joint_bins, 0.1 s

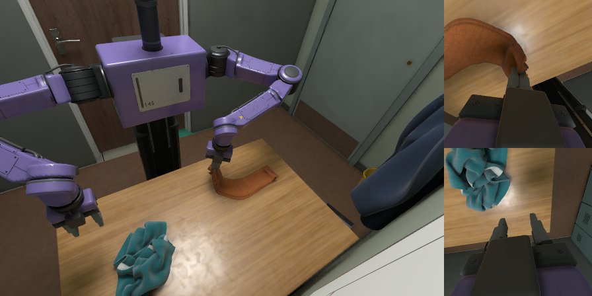R joints 116 81 61 121 -57 -102 71, 420 -342 993, 0 0 -100, 0 -100 0, 50. L joints 88 50 73 131 -77 -84 71, 340 107 906, -3 -11 -99, -58 -81 11, 5. Torso joints 797. Base. Camera 811 -199 1597, -58 40 -71, 50 86 8

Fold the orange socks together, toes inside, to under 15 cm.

128 128 128 128 128 128 128 136 132 140 129 130 134 129 123 8 128 128 128 128
